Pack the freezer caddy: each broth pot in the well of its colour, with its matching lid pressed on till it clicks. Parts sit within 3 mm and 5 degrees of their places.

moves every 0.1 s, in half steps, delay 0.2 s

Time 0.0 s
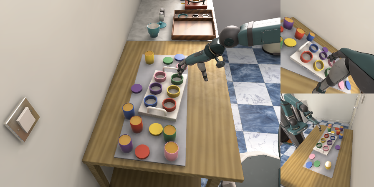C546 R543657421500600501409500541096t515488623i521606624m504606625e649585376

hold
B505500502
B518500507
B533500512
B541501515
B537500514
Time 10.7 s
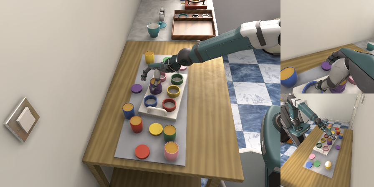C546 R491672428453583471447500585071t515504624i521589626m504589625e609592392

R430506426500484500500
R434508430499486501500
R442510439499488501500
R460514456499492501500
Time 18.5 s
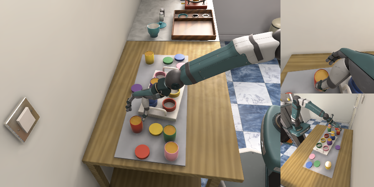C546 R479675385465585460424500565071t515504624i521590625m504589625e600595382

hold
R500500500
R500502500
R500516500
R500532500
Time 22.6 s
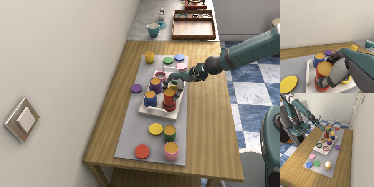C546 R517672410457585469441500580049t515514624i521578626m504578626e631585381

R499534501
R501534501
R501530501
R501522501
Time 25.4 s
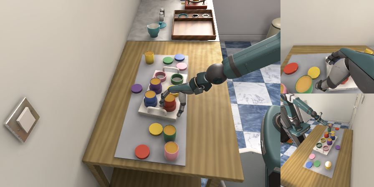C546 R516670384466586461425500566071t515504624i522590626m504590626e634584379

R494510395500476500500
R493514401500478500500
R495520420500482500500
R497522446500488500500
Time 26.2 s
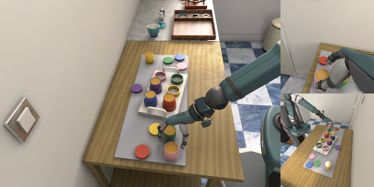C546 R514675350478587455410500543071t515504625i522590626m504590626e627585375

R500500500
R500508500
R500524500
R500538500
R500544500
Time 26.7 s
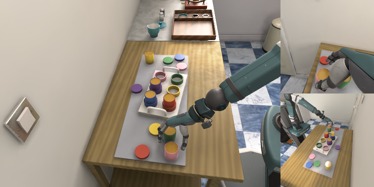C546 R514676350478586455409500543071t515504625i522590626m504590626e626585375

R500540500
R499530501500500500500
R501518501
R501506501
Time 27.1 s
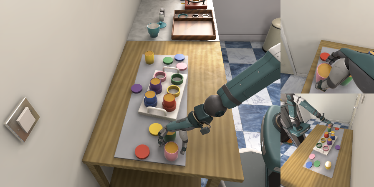C546 R514685350478586455409500542071t515504624i522590626m504590626e621587374

hold
hold
Rt500512500i500489500m500488500
R500500500
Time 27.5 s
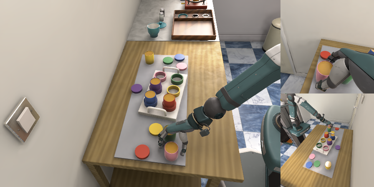C546 R514687350479587455409500543071t515504624i522590626m504590626e620587374

Rt500511500i500490500m500488500
Rt500510500i500490500
Rt500500499i499498499m500499499
Rt501506499i499496499m500498499
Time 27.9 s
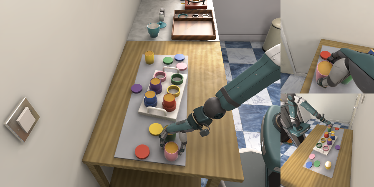C546 R514687350479587455409500543050t515514625i522579626m504578626e620587374

Rt501512498i499493498m500496498
Rt501515498i500492499
R500490500t501516498i500490499m501494499
R500474500
R501450504
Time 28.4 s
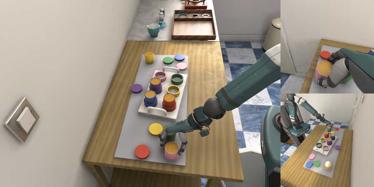C546 R514687350479587455409500543049t515514624i521578625m504578625e619587374

R499422511500502500500m500494499
R499408528500506500500
R499412552500512500500
R498428575500516500500
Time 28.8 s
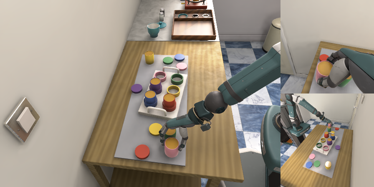C546 R514677351478587455410500543049t515514624i521578625m504578625e626586375

R497448592500520500500
R497470603500522500500
R496486609500524500500
R498494613500524500500
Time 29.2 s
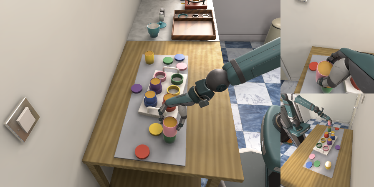C546 R513662365473586457415500553049t515514624i521578625m504578625e635584377

R497500616500524500500
R497502616500524500500
R497502616500524500500
R497500616501524499500
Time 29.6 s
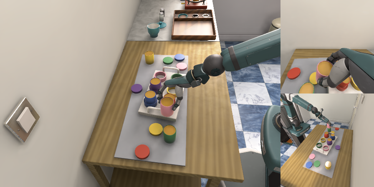C546 R512660388466586463426500567049t515514624i521578625m504578625e635584379

R497502616501522499500
R496502617501522501500
R499502617501522501500
R499502617500522500500
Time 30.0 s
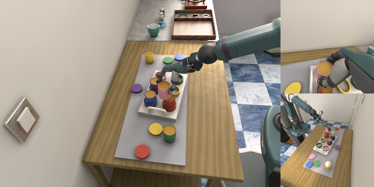C546 R511660412461587469438501579049t515514624i521578625m504578625e630585382

R497502616500520500500
R497504616501518501500
R499508615501518501500
R499522606500516500500
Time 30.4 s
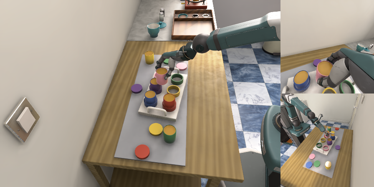C546 R510660436457587475451501587049t515514624i521578625m504578625e624587387

R499544591500514500500
R500554565501510501500
R503550536
R502532514
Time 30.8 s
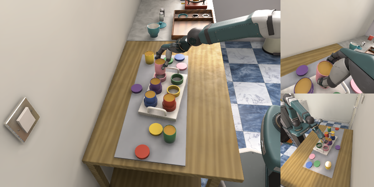C546 R509665457454587480462501593049t515514624i521578625m504578625e616590396

R503514506
hold
R501500501500500500500
hold
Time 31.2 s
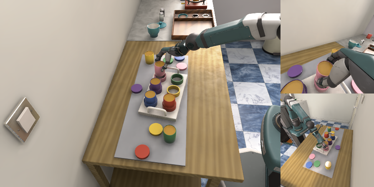C546 R509672462453587482464500593049t515514624i521578625m504578625e613592399

R500506500
R501516499
R501528499
R501534499
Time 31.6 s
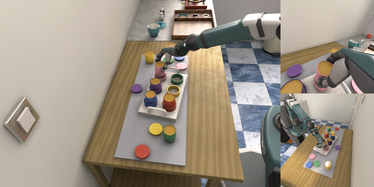C546 R509673462453587482464500593049t515514624i521578625m504578625e612592399

R500532500
R500526500
R500516500
hold
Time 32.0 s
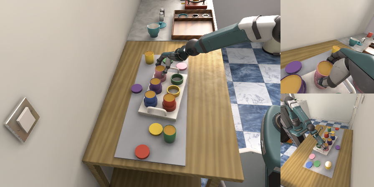C546 R509680462453587482464500593049t515514624i521578625m504578625e610594400

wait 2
R500500500t500508500i500495500m500497500
Rt500501500i500499500m500499500
Rt500498500i500502500m500502500
Rt500496500i500504500m500504500
Rt500490500i500511500m500512500
hold
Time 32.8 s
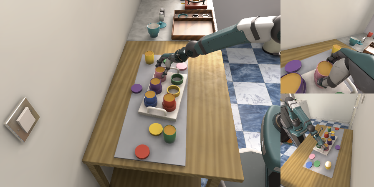C546 R509681462453587482464500593051t515512624i522579626m504578626e610594401

Rt500495500m500507500
hold
R500492500
R500480500
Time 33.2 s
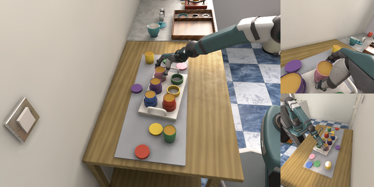C546 R509682462453587482464500593071t515504624i522589626m504589626e610594401

R498464510500502500500
R493450528499504501500
R485454552499508501500
R477470575500510503500
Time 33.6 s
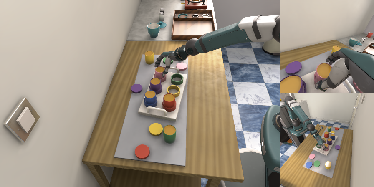C546 R509677462453587482465500594071t515504624i522590626m504590626e611593400

R473486592498512504500
R473494598498514504500
R474500599500514506500
R473504598500512506500
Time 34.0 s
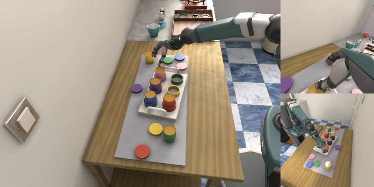C546 R504670477451586485471501596071t515504624i522590626m504590626e607597406

R476510595501510504500
R477518588501510504500
R483524567501508504500
R488526541
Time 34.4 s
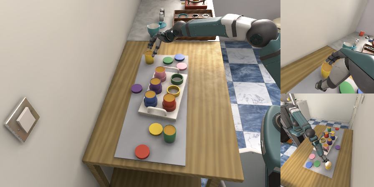C546 R498671498447584488480501598071t515504624i522590626m504590626e598608418

R496518520501502501500
R501508507
R503504503
hold
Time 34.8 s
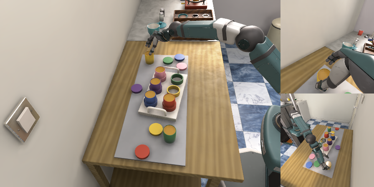C546 R495676508445583491483500599071t515504624i522590626m504590626e594617424

hold
R500514500
R500532500
R500544500
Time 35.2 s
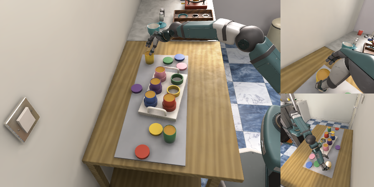C546 R495676508445583491484500599071t515504624i522590626m504590626e594617425

R500544500
R501536499
R500524500
R500512500
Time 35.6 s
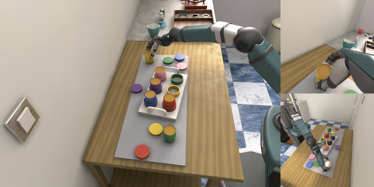C546 R495684508445583491484500599071t515504624i522590626m504590626e593619426

hold
hold
hold
Rt500512500i500489500m500488500
